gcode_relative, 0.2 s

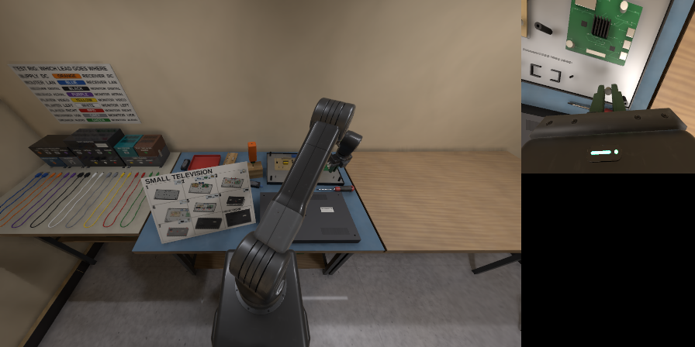R 619 -405 77, 16 6 -99, 34 -94 0, 12. Base. Head 0 45. Camera -86 -2 757, 71 0 -71, 0 -100 0

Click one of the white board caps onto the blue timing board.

G91 G1 X46.6 Y23.6 Z-0.1 A0.0 B0.1 C-5.0 S0.2
